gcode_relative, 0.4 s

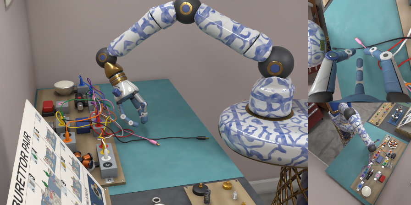R 499 20 889, -51 39 -77, 62 -45 -64, 24, tips 0 -20 147, 18 10 146, -18 10 147. Base. Camera 407 1186 1476, 4 -91 -41, -100 -4 1

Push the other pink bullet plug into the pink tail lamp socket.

G91 G1 X-11.7 Y15.4 Z-22.1 A0.2 B1.8 C-0.3 S24.4
